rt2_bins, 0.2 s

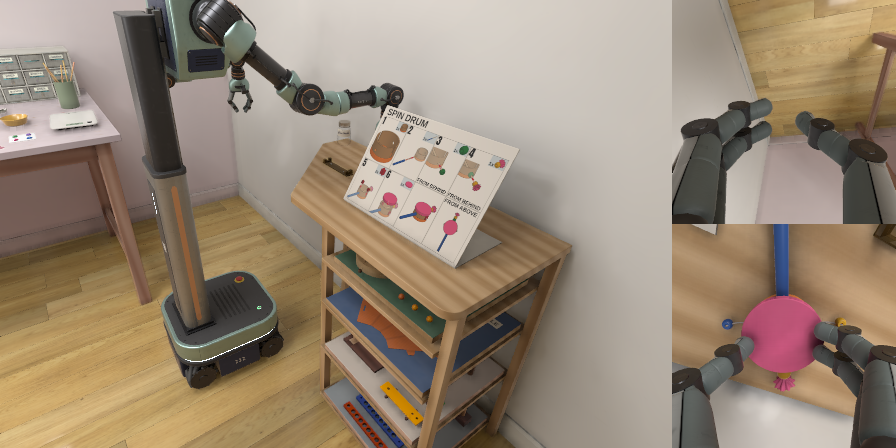R 609 -348 967, 1 0 -100, -48 88 -1, 53, tips 0 -36 145, 12 34 146, -12 34 146. L 330 372 1011, 6 18 -98, -99 16 -3, 21, tips 0 19 146, 12 -19 147, -12 -19 146. Base. Camera -360 -1449 1544, 48 71 -52, 83 -55 3

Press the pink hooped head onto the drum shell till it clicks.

0 129 128 137 128 128 128 147 128 128 128 128 128 128 128 128 129 129 128 128 128 128 128 212 128 128 128 128 128 128 128 128 128 128 128 128
